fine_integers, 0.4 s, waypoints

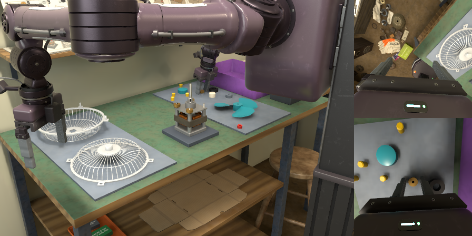R 619 -494 22, 25 -6 -97, -24 -97 0, 39. L 443 461 197, 0 0 -100, 33 -95 0, 110. Base. Camera -218 866 589, 54 -74 -41, -81 -58 -1
61867,-49369,2224,30642,-3784,4015,3918,44275,46120,19664,30960,5195,28,11000,0,0,0

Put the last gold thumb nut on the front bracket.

61863,-49374,2135,30582,-3767,4109,18,44303,46109,19661,30959,5196,26,11000,3,0,1
